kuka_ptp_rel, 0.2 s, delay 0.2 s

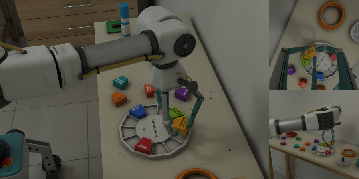R joints 116 59 -111 75 -88 79 20, 668 -435 837, 14 -9 -99, -98 9 -15, 36, tips 0 -27 199, 17 10 198, -23 15 200. Torso joints 221. Camera 459 -1030 1513, 13 75 -65, 97 -22 -6

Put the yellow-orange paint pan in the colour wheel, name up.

PTP_REL {A1 -0.22, A2 -0.01, A3 -0.02, A4 0.11, A5 -0.08, A6 -0.23, A7 0.15}
GRIP(21.0)
